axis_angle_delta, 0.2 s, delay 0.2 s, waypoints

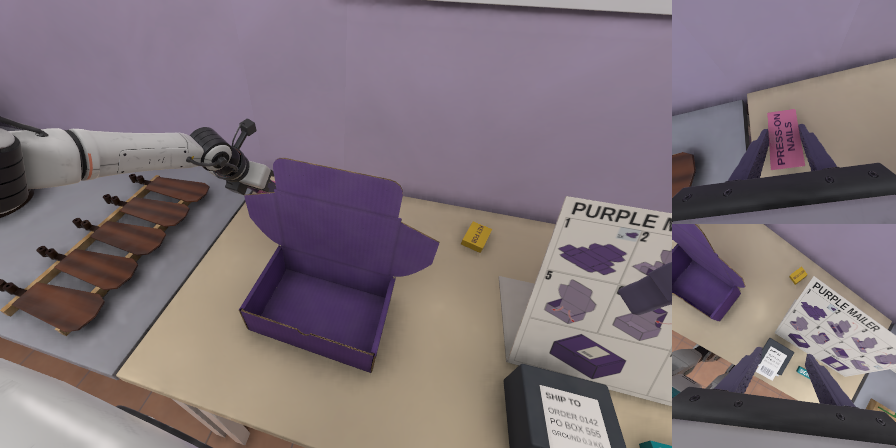R 402 -207 331, 26 1 -97, 47 -87 12, 80. L 669 422 47, 57 0 -82, -1 -100 -1, 54. Base. Camera 146 30 569, 65 25 -71, 36 -93 0

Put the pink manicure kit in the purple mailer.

right position: -0.1 0.0 0.0; rotation: 0.32 -0.23 -0.92 0.4
left position: -7.1 1.0 7.0; rotation: 0.45 0.89 0.00 9.2; gripper: 1.5
base: 0.0 0.0 0.0
